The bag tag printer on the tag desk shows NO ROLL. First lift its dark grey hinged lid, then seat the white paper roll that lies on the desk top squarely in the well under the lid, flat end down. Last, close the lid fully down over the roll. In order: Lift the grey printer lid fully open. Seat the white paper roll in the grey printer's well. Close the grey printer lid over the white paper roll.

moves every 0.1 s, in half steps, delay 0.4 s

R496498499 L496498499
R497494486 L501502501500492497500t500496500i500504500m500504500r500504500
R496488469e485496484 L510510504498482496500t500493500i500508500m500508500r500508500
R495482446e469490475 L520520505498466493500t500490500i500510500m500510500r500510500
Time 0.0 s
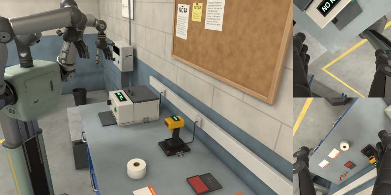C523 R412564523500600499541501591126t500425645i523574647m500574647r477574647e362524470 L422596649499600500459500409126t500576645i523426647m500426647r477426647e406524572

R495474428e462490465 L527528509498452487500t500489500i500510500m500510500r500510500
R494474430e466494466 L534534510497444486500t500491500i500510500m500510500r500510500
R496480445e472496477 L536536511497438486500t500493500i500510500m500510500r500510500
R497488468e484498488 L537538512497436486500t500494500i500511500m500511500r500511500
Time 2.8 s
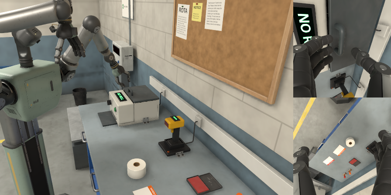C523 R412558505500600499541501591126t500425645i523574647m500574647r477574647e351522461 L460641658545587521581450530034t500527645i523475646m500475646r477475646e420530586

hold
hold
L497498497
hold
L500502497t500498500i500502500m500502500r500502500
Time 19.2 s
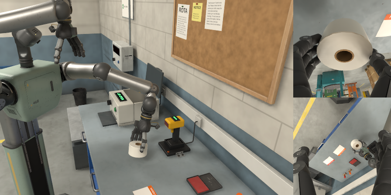C523 R412558504500600499541501591126t500425645i523574647m500574647r477574647e350522461 L489678507475594475532484407092t500559645i523456647m500450646r477453647e440586542

L502478540500512497500e511486518
L506468565503516497500e514472529
L508460583503520497500e515460540
L510456596503524497500e515458546
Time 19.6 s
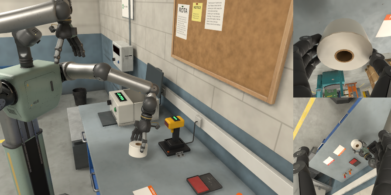C523 R412558504500600499541501591126t500425645i523574647m500574647r477574647e350522461 L489678507474594475531484406092t500560645i523456647m500450646r477453647e440586542

L507454596504526496500e513458545
L507456596506526497500e508460545
L506456597506526497500e506460546
L502456599506526497500e503464538
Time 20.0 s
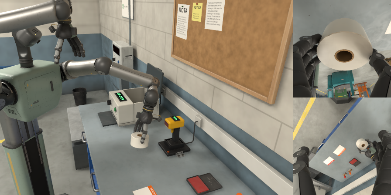C523 R412558504500600499541501591126t500425645i523574647m500574647r477574647e350522461 L492671522473594480518485403092t500560645i523456647m500450646r477453647e441579547

L499456599504526496500e500466533
L495458598504528496500e497468527
L492460598506528497500e493466526
L486462598506528497500e492474515
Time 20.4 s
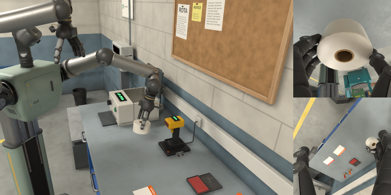C523 R412558504500600499541501591126t500425645i523574647m500574647r477574647e350522461 L494662544473596489498488401092t500560645i523456647m500450646r477453647e442569555

L483464598504530496500e487476505
L478466599505530494500e486478498
L472468599507530495500e485484492
L473472598506532497500e489486498
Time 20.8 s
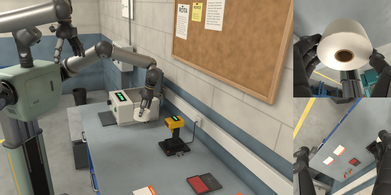C523 R412558504500600499541501591126t500425645i523574647m500574647r477574647e350522461 L494653566474596497477491403092t500560645i523456647m500450646r477453647e440560561

L478478602504532496500e497492503
L482484606503530497500e507506507
L485490605503530497500e518516513
L490496610500530497500e524520524
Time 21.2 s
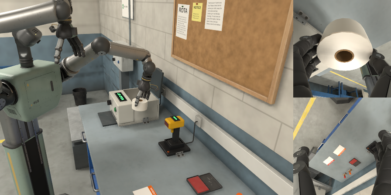C523 R412558505500600499541501591126t500425645i523574647m500574647r477574647e351522461 L490647588477597506456495410092t500560645i523456647m500450646r477453647e437555560

L492498607500530497500e526518534
L492498607500530497500t500467499m500519499r500520498e527518541
L492498607500530497500e526518548
L494498605498530496500e525518555
